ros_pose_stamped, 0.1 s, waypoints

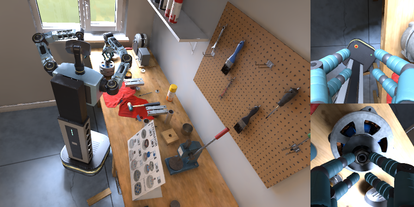R 526 -9 163, 0 0 -100, 10 99 0, 20, tips 18 -18 131, 19 18 131, -19 12 129, -19 -12 129. L 398 181 200, 2 2 -100, 51 -86 0, 36, tips 19 26 131, 19 -26 131, -19 -26 131, -19 25 131. Base. Camera -919 -617 1281, 69 3 -72, 24 -95 19
right_pose: {position: {x: 0.5260, y: -0.0093, z: 0.1632}, orientation: {x: 0.050, y: 0.999, z: 0.001, w: 0.001}}
right_gripper: {position: 0.0202}
right_thumb: {thumb_x: 0.0182, thumb_y: -0.0183, thumb_z: 0.1308}
right_index: {index_x: 0.0186, index_y: 0.0181, index_z: 0.1307}
right_middle: {middle_x: -0.0186, middle_y: 0.0115, middle_z: 0.1292}
right_ring: {ring_x: -0.0186, ring_y: -0.0122, ring_z: 0.1290}
left_pose: {position: {x: 0.3980, y: 0.1810, z: 0.2000}, orientation: {x: -0.964, y: -0.264, z: -0.011, w: 0.005}}
left_gripper: {position: 0.0361}
left_thumb: {thumb_x: 0.0186, thumb_y: 0.0262, thumb_z: 0.1308}
left_index: {index_x: 0.0186, index_y: -0.0262, index_z: 0.1310}
left_middle: {middle_x: -0.0186, middle_y: -0.0257, middle_z: 0.1309}
left_ring: {ring_x: -0.0186, ring_y: 0.0254, ring_z: 0.1311}
base: {forward: 0.0000, left: 0.0000, turn_left: 0.000}

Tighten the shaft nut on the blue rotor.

right_pose: {position: {x: 0.5211, y: -0.0212, z: 0.1637}, orientation: {x: 0.381, y: 0.925, z: 0.000, w: 0.001}}
right_gripper: {position: 0.0055}
right_thumb: {thumb_x: 0.0183, thumb_y: -0.0153, thumb_z: 0.1298}
right_index: {index_x: 0.0186, index_y: 0.0140, index_z: 0.1297}
right_middle: {middle_x: -0.0186, middle_y: 0.0138, middle_z: 0.1300}
right_ring: {ring_x: -0.0186, ring_y: -0.0143, ring_z: 0.1290}
left_pose: {position: {x: 0.3980, y: 0.1807, z: 0.2000}, orientation: {x: -0.965, y: -0.262, z: -0.011, w: 0.006}}
left_gripper: {position: 0.0359}
left_index: {index_x: 0.0186, index_y: -0.0260, index_z: 0.1310}
left_middle: {middle_x: -0.0186, middle_y: -0.0255, middle_z: 0.1312}
left_ring: {ring_x: -0.0186, ring_y: 0.0239, ring_z: 0.1308}
base: {forward: 0.0000, left: -0.0001, turn_left: 0.000}
